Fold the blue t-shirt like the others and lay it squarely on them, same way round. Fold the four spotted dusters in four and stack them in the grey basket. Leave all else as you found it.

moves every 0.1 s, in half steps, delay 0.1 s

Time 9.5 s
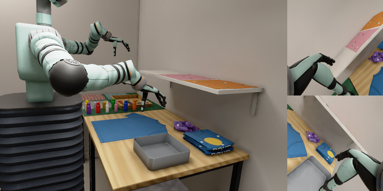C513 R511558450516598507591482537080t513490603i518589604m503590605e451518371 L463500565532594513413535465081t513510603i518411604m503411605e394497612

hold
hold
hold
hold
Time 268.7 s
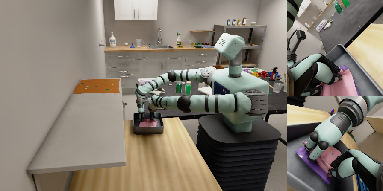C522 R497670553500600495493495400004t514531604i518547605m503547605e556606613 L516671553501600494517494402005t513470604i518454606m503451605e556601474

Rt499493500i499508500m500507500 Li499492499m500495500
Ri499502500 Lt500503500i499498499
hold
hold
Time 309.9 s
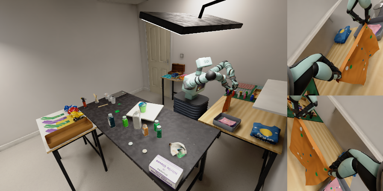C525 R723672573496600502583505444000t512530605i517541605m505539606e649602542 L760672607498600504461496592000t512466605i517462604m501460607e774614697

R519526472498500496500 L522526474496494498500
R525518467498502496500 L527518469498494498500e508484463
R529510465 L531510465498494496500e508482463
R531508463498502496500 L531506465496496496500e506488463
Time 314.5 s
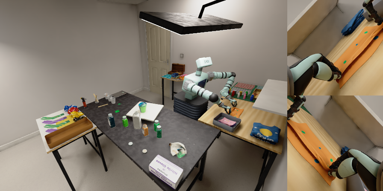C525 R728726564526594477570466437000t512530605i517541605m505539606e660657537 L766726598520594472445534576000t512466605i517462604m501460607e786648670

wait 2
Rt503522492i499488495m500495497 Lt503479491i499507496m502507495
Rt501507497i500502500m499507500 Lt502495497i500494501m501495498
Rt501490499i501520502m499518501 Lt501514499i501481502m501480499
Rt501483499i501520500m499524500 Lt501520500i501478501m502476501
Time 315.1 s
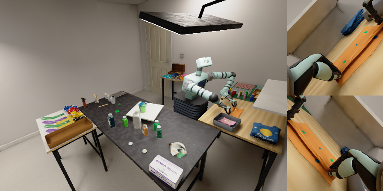C525 R728726564525594477570466437000t512530605i517542605m505543606e660657537 L766726598520594472445534576000t512466604i516458605m501456606e786648670

Rt500482500i501521499 Lt501521500i501482500m502482500
Rt500489500i500512498m499511499 Lt500512500i500488499
Rt500496500
Rt500499500i500501500
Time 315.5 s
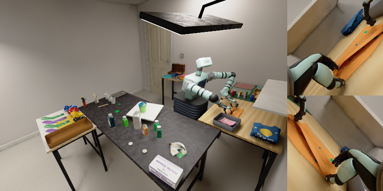C525 R728726564525594477570466437039t513513605i518565605m503565605e660657537 L766726598520594472445534576037t513486605i518437605m503435606e786648670

hold
hold
R496496502
L496496502
R494496503 L494496503
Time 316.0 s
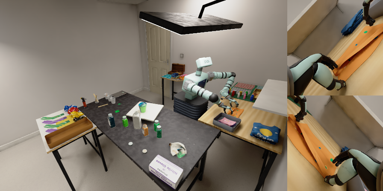C525 R728726564525594477570466437040t513513605i518565605m503566605e660657537 L766726598520594472445534576040t513487605i517435605m504435605e786648670

R494496503 L494494503
R496496502 L496494502
R496496502
R496494502 L496494502
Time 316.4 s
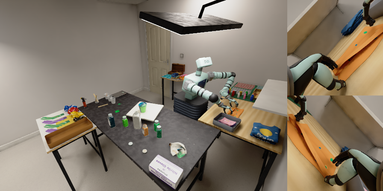C525 R727726564525594477570466437040t513513605i518565605m503566605e659657537 L765726599520594472445534576040t513487605i517435605m504435605e786648671

R494490503 L494490505
R494484505502498502500 L492484505502502502500e502482500
R493476509505498506500 L490476505504504504500
R493468509505494508500e499464492 L490468505506508503500
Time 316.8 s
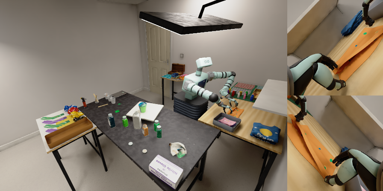C525 R726723565524595479571468437040t513513605i518565605m503566605e659655536 L764723600518595474446532578040t513487605i517435605m504435605e786645671

R496462504505486508500e493450489 L494464505509514505500
R500462502505480510500e487448487 L496464500511518505500
R506464497505478510500e485448487 L495464494511522505500
R511466493507476509500 L497468490511526505500
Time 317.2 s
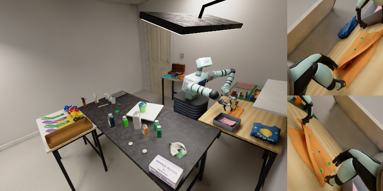C525 R727715566520597486581476446040t513513605i518565605m503566605e657644534 L763716600512597479456524586040t513487605i517435605m504435605e785635676

R519468490507474509500 L499470488511526505500
R521470490507474509500 L497472486511524505500
R521474490505478508500 L497478486508522503500
R519480490503484506500 L497484488506516503500
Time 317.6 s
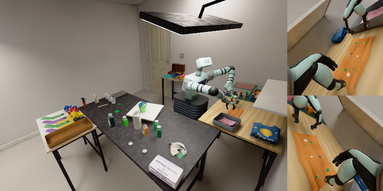C525 R732710564515599493591484462040t513513605i518565605m503566605e654635532 L763711597505599485472516595040t513487605i517435605m504435605e784628679

R514488495502490504500 L499490494504510502500
R506492497 L498492496
hold
hold
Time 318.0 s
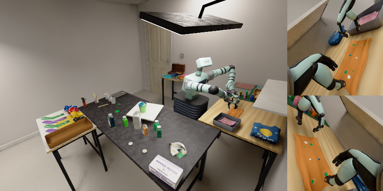C525 R734708563513599495593486466040t513513605i518565605m503566605e654633532 L763710596503599486476514596040t513487605i517435605m504435605e784626678

hold
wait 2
Re491522493
Re483548486
Re478562484
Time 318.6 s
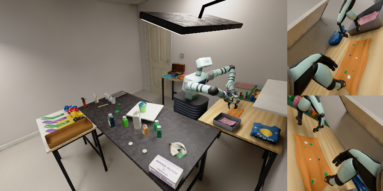C525 R734708563513599495593486466040t513513605i518565605m503566605e652638531 L763710596503599486476514596040t513487605i517435605m504435605e784626678

R500498498500498500500e481556488 L496496498500502500500
R506498497500492500500e489528495 L494496497500508500500
R516498494500484502500e500504500 L491498493502516500500
R527498491500476504500e506492503 L487500487504524500500
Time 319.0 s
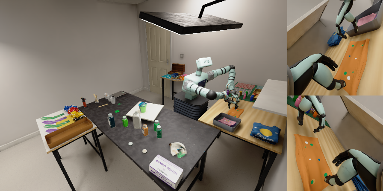C525 R737709562512599496596488474040t513513605i518565605m503566605e650644530 L762710595502599487485513598040t513487605i517435605m504435605e784626677

R533502491500470504500e513488507 L482500484504530500500
R535504489500468504500 L482502482504532500500
R533504491500468504500 L480504482504532500500
R532504495500468502500 L480504482504532500500
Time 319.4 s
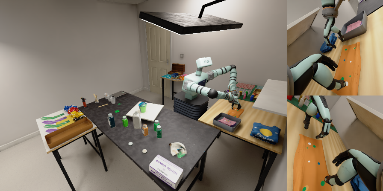C525 R744710560509600499599491495040t513513605i518565605m503566605e654641532 L758711591500599490506510599040t513487605i517435605m504435605e784623671

R528506497500468502500 L480506482504532500500
R528508499500468504500 L480508482504532500500
R528508499498468504500 L480508480504532500500
R526510499498468502500 L480508480504532500500
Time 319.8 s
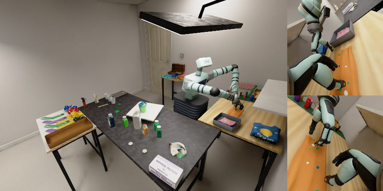C525 R751712559506600501598494519040t513513605i518565605m503566605e661640536 L754713587498600493530507595040t513487605i517435605m504435605e782620660

R524514504500466502500 L480512480504532500500
R521518508500466502500 L478516480504530498500
R521524512498466502500 L478522480502528498500
R522532516498466502500 L478528482502528500500
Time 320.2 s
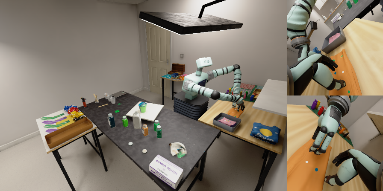C525 R757718561503600502589497546040t513513605i518565605m503566605e665653541 L750719582498600496554505584040t513487605i517435605m504435605e780619647

R518532518498470500500 L480528484502526500500
R512524515498478500500 L485520487500520498500
R505514510498486500500 L489514493500512498500
R501508506 L492508497
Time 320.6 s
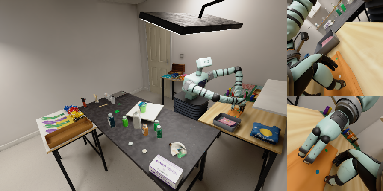C525 R760723564502600502581498558040t513513605i518565605m503566605e671662548 L747723580498600497564504576040t513487605i517435605m504435605e778622639

R498506502 L496506500
R496512500 L498512500
R496518500 L498518500
R496520500 L498520500
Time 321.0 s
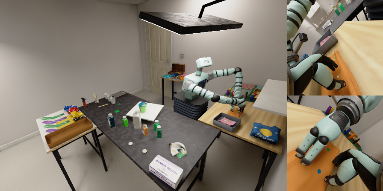C525 R760727564502600502581498559040t513513605i518565605m503566605e672664550 L747727579498600497564504576040t513487605i517435605m504435605e778625639

R496516500 L498516500
R496510502 L498510500
R496504500 L496506502
hold
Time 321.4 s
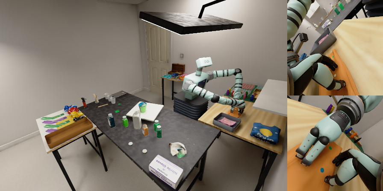C525 R760729564502600501581498559040t512513604i518565605m503566605e672666551 L747729579498600497564503576040t512487604i517435605m504435605e779628638

Lt501499500
Rt501500500
L500504500t502499500
Rt501505500i500495500m500495500 Lt501495500i500504500m500505499
L500504500500500500500m500505500
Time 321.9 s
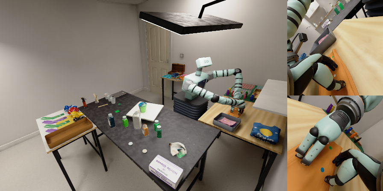C525 R760729564502600501581498558039t512513604i518564605m503565605e672666552 L747729579499600498564503576039t512487604i517435605m504436605e778627638

R496504500500500500500t500505500i500495500m500495500 L500506500502500500500i500504500m500505500
Ri500494500m500495500 L498504500i500504500m500505500
Rt500505500m500495500 L498504500500500500500m500505500
Ri500494500m500495500 Lt500495500i500504500m500505500
